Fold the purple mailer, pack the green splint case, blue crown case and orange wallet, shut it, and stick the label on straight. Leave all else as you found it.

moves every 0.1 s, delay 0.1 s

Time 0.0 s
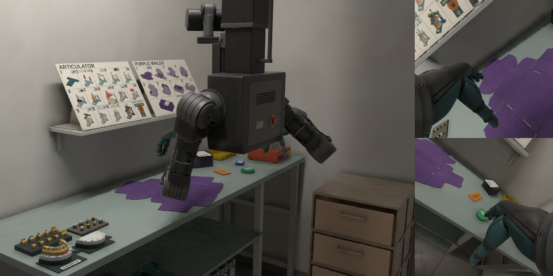C511 R588633818500600500417500556096t515488623i521606624m504606625r487607622e620606722 L464616733500600500583500444096t515512623i521394624m504394625r487393622e471625649

hold
R500498500 L500498500
R500493500e500493500 L500493500e500493500
R500486500e500486500 L500486500e500486500
R500479500e500479500 L500479500e500479500
R500475500e501477501 L500475500e500477502
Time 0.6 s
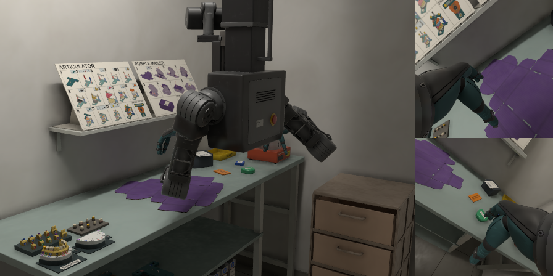C511 R588632818500600500417500556096t515488623i521606624m504606625r487607622e620604722 L464614733500600500583500444096t515512623i521394624m504394625r487393622e471623649

R500472500e501476501 L500472500e500476503
R500475500e501477501 L500475500e500477502
R500477500e500478500 L500477500e500478501
R500479500e500478500 L500478500e500478500
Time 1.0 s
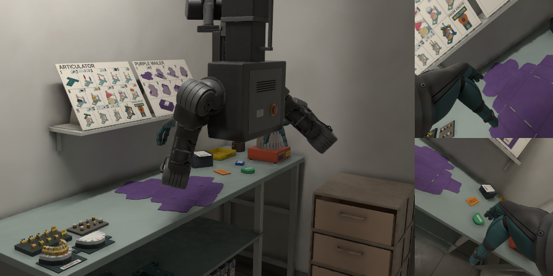C511 R588620818500600500417500556096t515488623i521606624m504606625r487607622e621595722 L464603733500600500583500444096t515512623i521394624m504394625r487393622e471614650

R500478500e500478500 L500478500e500477500
R500478500e500478500 L500478500e500478500
R500480500e500479500 L500480500e500479499
R500479500e500479500 L500479500e500478500
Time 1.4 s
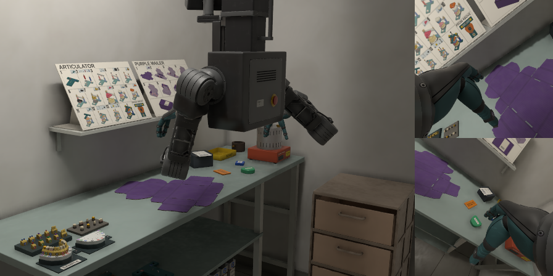C511 R588611818500600500417500556096t515488623i521606624m504606625r487607622e621586722 L464594733500600500583500444096t515512623i521394624m504394625r487393622e471605650

R500478500e500478500 L500479500e500478500
R500478500e500478500 L500478500e500478500
R500480500e500478500 L500479500e500478499
R500481500e499479499 L500481500e500478498
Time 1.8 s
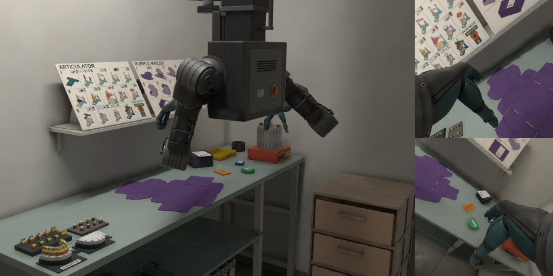C511 R588603818500600500417500556096t515488623i521606624m504606625r487607622e621577722 L464585733500600500583500444096t515512623i521394624m504394625r487393622e471596650

R500485500e498480498 L500485500e500480495
R500491500e499487499 L500492500e501487496
hold
L500500500
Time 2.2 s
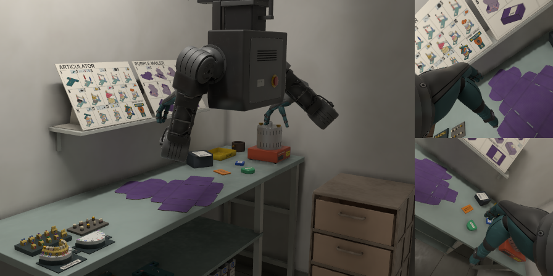C511 R588597818500600500417500556096t515488623i521606624m504606625r487607622e620569722 L464579733500600501583501444096t515512623i521394624m504394625r487393622e471588649

hold
hold
hold
hold
L499500500
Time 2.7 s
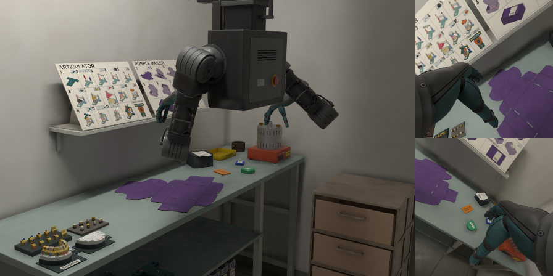C511 R588596818500600500417500556096t515488623i521606624m504606625r487607622e620569722 L464579733500600500583500444096t515512623i521394624m504394625r487393622e471588649

L496501501502499501500
R500500500 L491503502503498502500
L486504503505497503500
L481505504506496504500
